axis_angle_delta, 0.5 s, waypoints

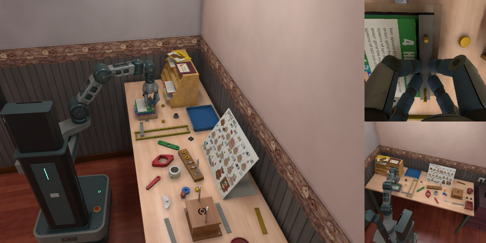R 279 -586 75, 0 -1 -100, -62 -79 1, 20, tips 0 -19 158, 20 0 158, 0 20 158, -19 0 158. Base. Camera -1381 -583 1184, 79 -10 -61, -12 -99 1

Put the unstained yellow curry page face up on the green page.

position: 0.0 0.0 0.1; gripper: 3.2; thumb: 0.0 -0.8 -0.1; index: 0.6 0.0 -0.1; middle: 0.0 0.7 -0.1; ring: -0.7 0.0 -0.1
base: 0.0 0.0 0.0
